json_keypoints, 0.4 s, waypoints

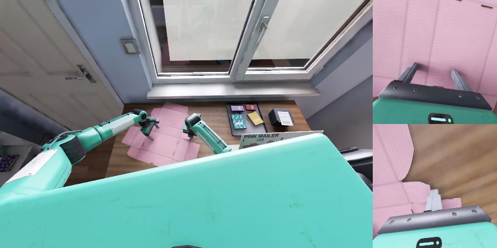R 482 -131 23, 1 0 -100, -47 -88 0, 0. L 567 119 17, -13 -24 -96, -88 48 0, 90. Base. Head -12 60. Camera 114 -15 865, 49 -10 -87, -21 -98 0
{"right": {"points": [481.2, -130.3, 143.4, 486.8, -122.0, 23.4, 477.3, -139.6, 23.4]}, "left": {"points": [582.6, 148.4, 132.2, 518.5, 145.8, 16.9, 614.7, 93.2, 16.8]}, "base": [0.0, 0.0, 0.000], "head": [-0.211, 1.049]}

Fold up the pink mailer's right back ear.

{"right": {"points": [482.7, -129.2, 174.1, 495.5, -107.6, 56.3, 486.0, -125.2, 53.8]}, "left": {"points": [582.0, 148.1, 119.7, 517.5, 146.0, 4.6, 613.8, 92.9, 4.1]}, "base": [0.0, 0.4, 0.000], "head": [-0.206, 1.044]}
